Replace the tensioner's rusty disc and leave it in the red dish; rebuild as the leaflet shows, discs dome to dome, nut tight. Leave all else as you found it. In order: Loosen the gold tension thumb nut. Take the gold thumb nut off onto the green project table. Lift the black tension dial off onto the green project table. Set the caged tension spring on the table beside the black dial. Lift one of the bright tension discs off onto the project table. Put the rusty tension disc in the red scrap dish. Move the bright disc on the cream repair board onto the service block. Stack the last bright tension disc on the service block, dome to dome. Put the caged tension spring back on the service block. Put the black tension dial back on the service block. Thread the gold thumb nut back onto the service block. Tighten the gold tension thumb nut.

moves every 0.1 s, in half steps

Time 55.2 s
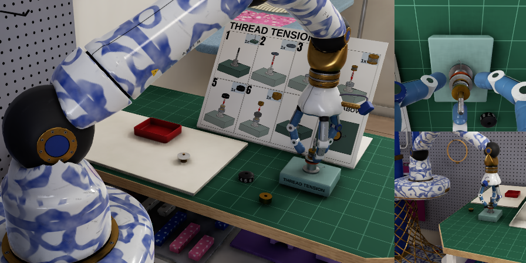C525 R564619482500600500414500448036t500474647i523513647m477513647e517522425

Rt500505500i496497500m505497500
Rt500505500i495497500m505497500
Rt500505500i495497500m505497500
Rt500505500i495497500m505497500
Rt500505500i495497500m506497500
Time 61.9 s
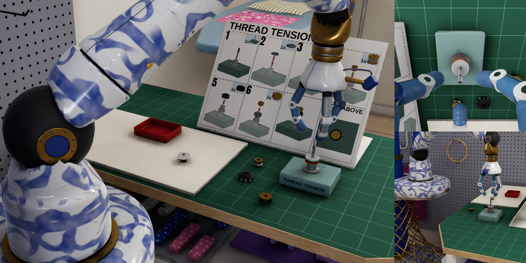C525 R564606482500600500414500449043t500470646i526515647m474515647e514516424

R500498500
R500508500
R501526498
R501544498
R500556500
R500552500
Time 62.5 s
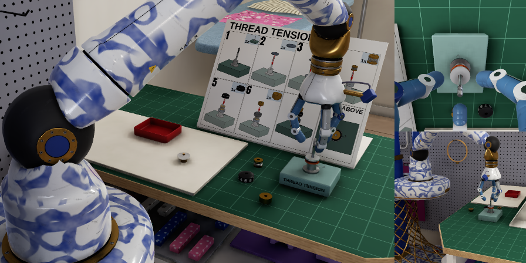C525 R564614482500600500414500448043t500470646i526515647m474515647e515520425

R502542501
R500530500
R500522500
R501512498
hold
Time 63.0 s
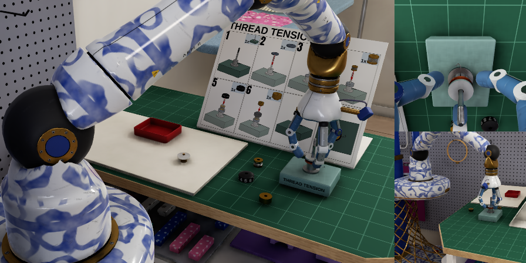C525 R564622482500600500414500448043t500470646i526515647m474515647e517523426

hold
hold
Rt500505500i495497500m505497500
hold
Rt500505500i495497499m505497499
Rt500505500i495497499m506497499
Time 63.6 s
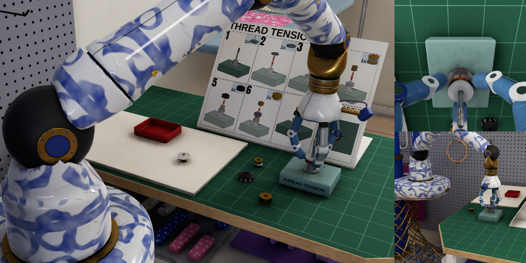C525 R564622482500600500414500448033t500475646i521512647m478512647e517523426

Rt500505500i495497500
Rt500505500m501500500
Rt500505500i500501500m499501500
R500500500t500501500i497499499m503498499
Rt500502498i495497497m507496497
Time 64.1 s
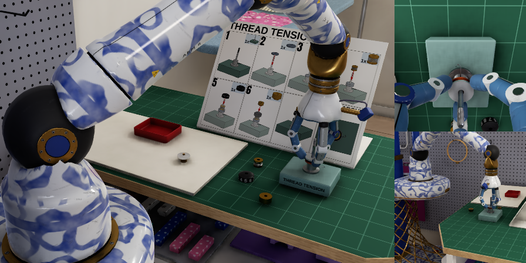C525 R564622482500600500414500448027t500481647i518511647m479512647e517523426

hold
R500496500t500503499i494497498
R500490500m506497498
R500484500
R500478500
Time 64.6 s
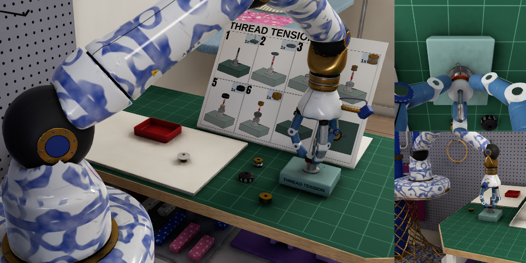C525 R564621482500600500414500449025t500480647i518510647m481511646e517522426

R500472500
R500468500
R500464500
R500464500
R498464499
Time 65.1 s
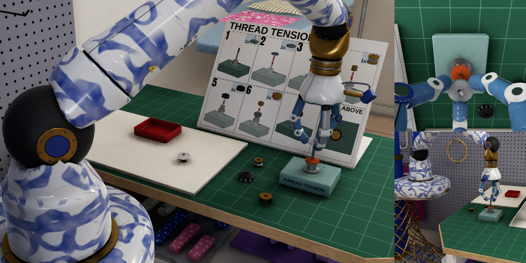C525 R564612482500600500414500448025t500480647i518510647m481511646e515519425

R500464500
R500470500
hold
hold
hold
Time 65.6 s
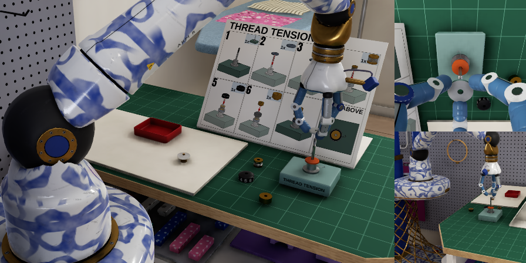C525 R564607482500600500414500449025t500480647i518510647m481511646e514517424

hold
R475490517500498500500
R448482534
R430490545
R427508548
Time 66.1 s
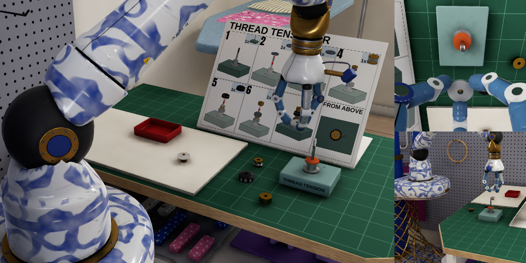C525 R553605489500600500415500448025t500480647i518510647m481511646e510514426

R430528548
R435542544500498500500
R446558537
R457568528
R475568517502498501500
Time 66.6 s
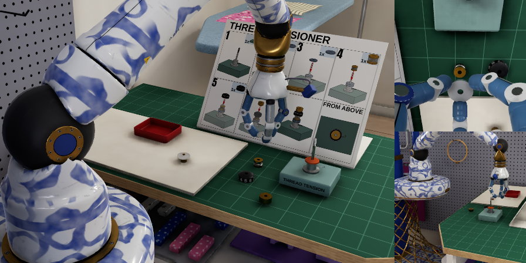C525 R539619499500600500415500447025t500480647i518510647m481511646e507516434

R487556508i494499498m505498499
R496532502
hold
R501500498
hold
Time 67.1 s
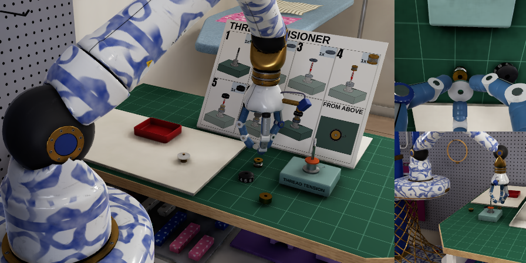C525 R538625499500600500416500446025t500480647i517511647m480511647e508520436

R500502500
R502514501
R503526500
R503528500
R501524498
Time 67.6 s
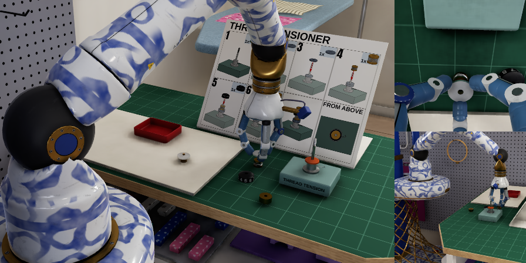C525 R538630499500600500416500446025t500480647i517511647m480511647e509522437

R500518500
R500512500m507498497
hold
hold
hold
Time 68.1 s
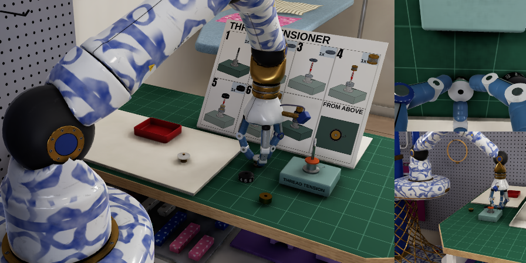C525 R538632499500600500416500446025t500480647i517510647m481511647e510523438

R500500500t500502499i497499499m503499499
Rt500499500i499500500m500500501
Ri501501500m499500500
Rt500498500i501501500m499501500
Rt500498500i502501500m498501499
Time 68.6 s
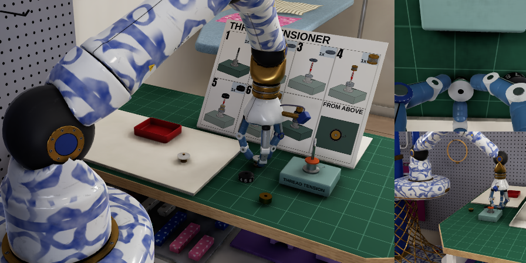C525 R538632499500600500416500446029t500479647i519511647m479512647e510523438

Rt500497500i503501500m498502500
Rt500492500i507504500m494504500
Rm496502500
hold
hold
hold
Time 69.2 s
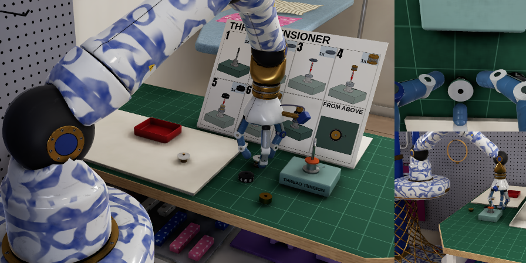C525 R538632499500600500416500446043t500470647i526515647m474515647e510523438

hold
R500464500
R501428498
R512406491
R526406482
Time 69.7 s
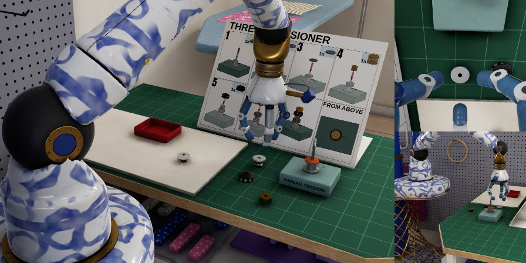C525 R540617498500600501416501446043t500470647i526515647m474515647e507517435

R545414469499502502500
R564430457
R578454448
R582474446500502500500
R574498450
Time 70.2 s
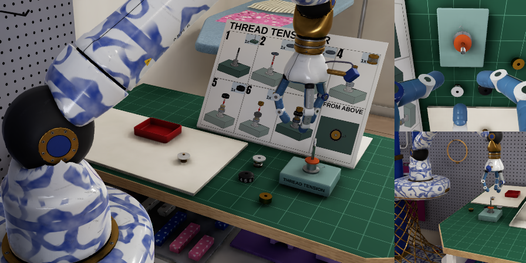C525 R558604486500600501415500448043t500470647i526515647m474515647e510514425

R560514459
R534514478
R512506491
hold
R500500500
R499502502
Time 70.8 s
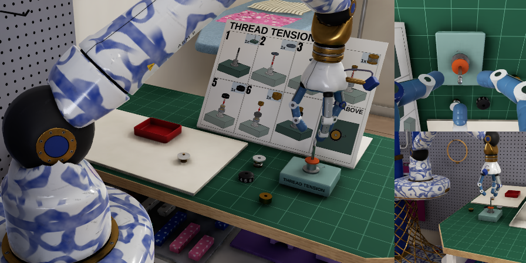C525 R564606482500600500415500448043t500470647i526515647m474515647e514517423

R499520502
R500540500
R500556500
R500560500
R500552500
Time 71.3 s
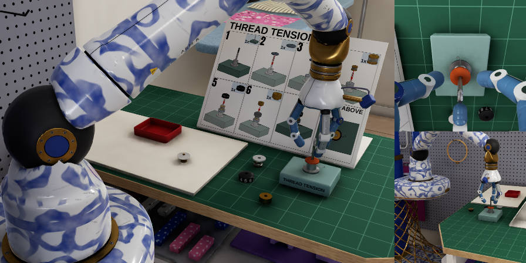C525 R564617482500600500415500448043t500470647i526515647m474515647e516521425

R500540500
R500528500
R500518500
R500510500
hold
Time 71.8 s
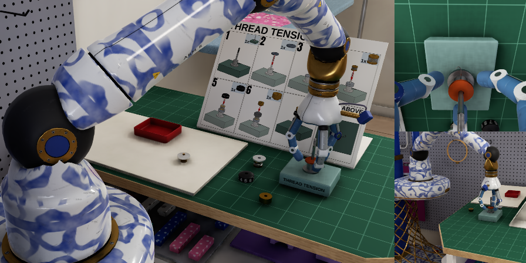C525 R564624482500600500415500448043t500470647i526515647m474515647e518524426

hold
hold
Rt500505500i495496500m505497500
hold
Rt500505500i494497500m505497500
Rt500505500i494497499m506497499
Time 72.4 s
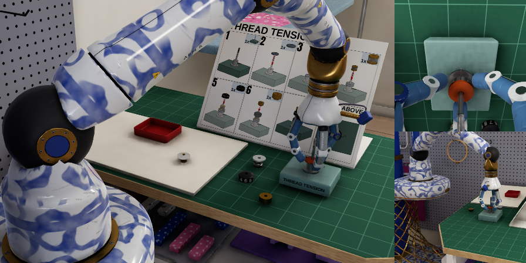C525 R564624482500600500415500448032t500476647i521512647m479512647e518524426

Rt500505500i494497499m506497499
Rt500505500i495497500m503499500
Rt500505500i499500500m500500499
Rt500502499i497498498m504498498
Rt500503498i494497497m507496497
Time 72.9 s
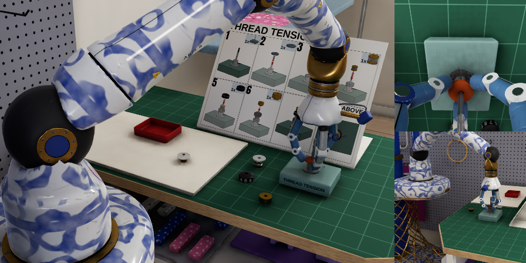C525 R564624482500600500415500448026t500480647i518511647m481511647e518524426

hold
R500496500i495497498m506497498
R500490500
R500482500
R498476499
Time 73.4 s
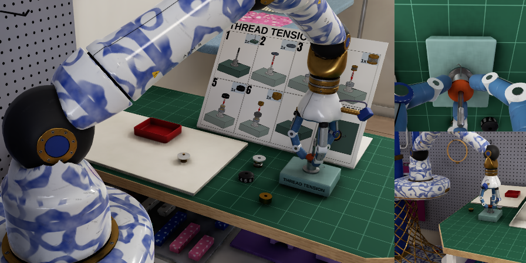C525 R564622482500600500415500448025t500480646i518510647m481511647e518523426

R500468500
R500462500
R500460500
R500460500
R500460500
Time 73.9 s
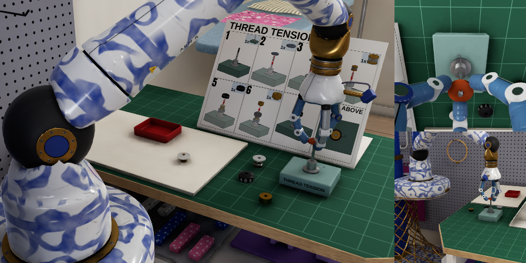C525 R564612482500600500415500448025t500480646i518510647m481511647e515519424

R500460500i494499498
R500470500
R500484500
hold
hold
hold
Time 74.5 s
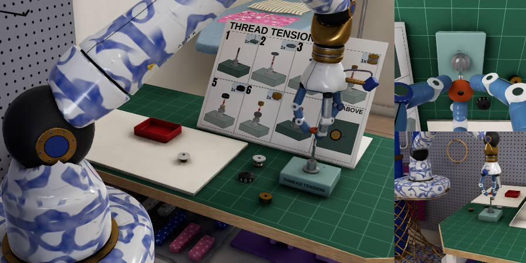C525 R564607482500600500415500448025t500480646i518511647m481511647e514517423

R467492518500496500500
R434484539500490500500
R413484550498486499500
R411492554500486500500
R408496554500486500500
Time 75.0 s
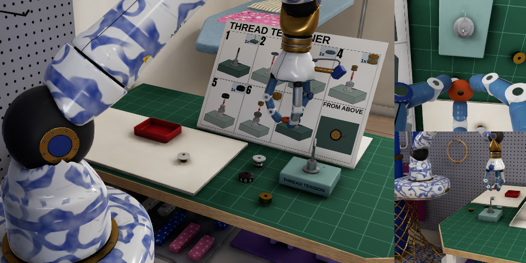C525 R548604492501600500419501441025t500480646i518511647m481511647e507512427

R408498554499486502500
R408500554499486502500
R408504554500486500500
R408504554502486501500
R408506554502486501500
